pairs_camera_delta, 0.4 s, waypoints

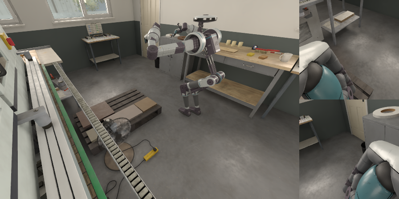R 357 -1016 2016, -66 58 48, 6 -59 80, 0, tips 30 54 100, 26 60 154, 9 54 93. L -14 -787 1722, 10 40 91, 98 -19 -2, 0, tips 30 -55 100, 26 -60 153, 9 -55 93. Base. Camera 1518, -2 -79 -61

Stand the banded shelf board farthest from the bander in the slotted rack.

R: position x=-1 y=+0 z=+0 thumb thumb_x=+0 thumb_y=+0 thumb_z=+1 index index_x=-1 index_y=+0 index_z=+0 | L: position x=-1 y=+0 z=+1 rotation rx=+0.0 ry=+0.1 rz=+0.0 thumb thumb_x=+0 thumb_y=+1 thumb_z=+0 index index_x=+0 index_y=+0 index_z=+0 | base forward=+67 left=+0 turn_left=+0.0
